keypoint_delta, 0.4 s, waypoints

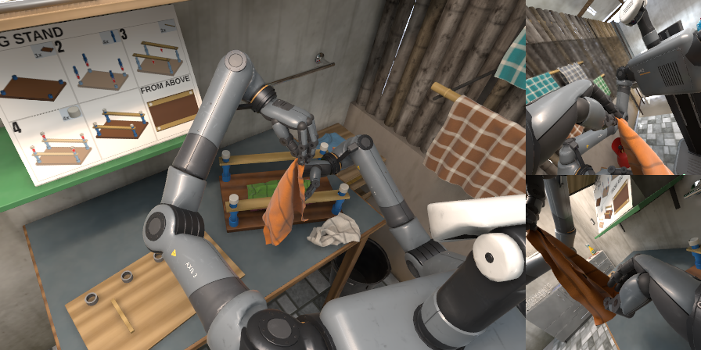R 134 687 606, -33 30 -89, -94 -6 32, 21, tips 17 29 123, 25 65 124, 6 67 124, -14 68 121. L 116 506 557, 34 87 -35, -80 47 37, 0, tips 11 -45 123, 24 -49 124, 6 -54 128, -13 -48 121. Base. Camera 1730, 5 71 70, 100 -7 0

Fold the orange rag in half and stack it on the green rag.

R498502493505500498494499502t500496501i500503500m500502500r500500500 L500500500t510471486i499515493m500516492r500499501 B500500500
